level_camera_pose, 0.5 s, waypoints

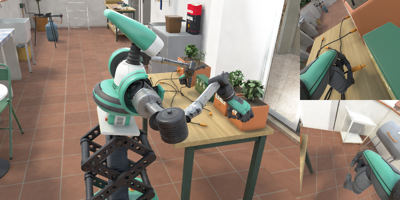R 398 566 1025, 7 98 20, 94 0 -35, 12, tips 17 28 106, 17 66 108, 7 44 74, -10 40 66, -21 39 59. L 282 725 1793, 13 99 5, 38 0 -92, 0, tips 16 -37 106, 19 -53 108, 7 -45 63, -10 -44 56, -22 -42 51. Base. Camera 758, 1 42 91, 100 -1 0
R599642506507598520594500465012t500500500i500500500m500500500r500500500l500500500 L570681698513599505538500408000t500500500i500500500m500500500r500500500l500500500 B500500500

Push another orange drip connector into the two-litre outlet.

R599641506t500500499i500501500 L572681699514599505538500408000t503488494i503511493r500500499l500501500
